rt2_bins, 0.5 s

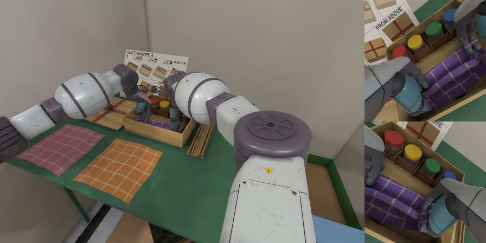R 935 20 837, -35 3 -94, 93 -9 -35, 30, tips 21 33 153, 30 83 155, 6 83 155. L 934 204 838, -35 3 -94, -93 9 35, 31, tips 21 -32 153, 30 -83 154, 6 -84 154. Base. Camera 312 -190 1376, 77 22 -60, 29 -96 1

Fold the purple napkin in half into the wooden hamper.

0 128 128 131 128 128 128 191 128 128 128 128 128 128 128 128 128 128 128 131 128 128 128 189 128 128 128 128 128 128 128 129 128 128 128 128
